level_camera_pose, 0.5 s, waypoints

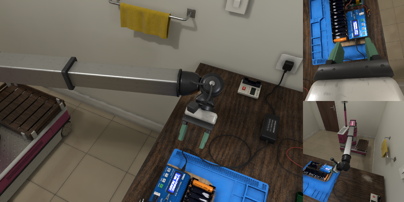R 124 660 440, -35 61 -71, -90 1 44, 58. Camera 1568, 0 73 68, 100 0 0
R531665360465561429410501544058

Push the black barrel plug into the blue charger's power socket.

R531664361465561429410501544061
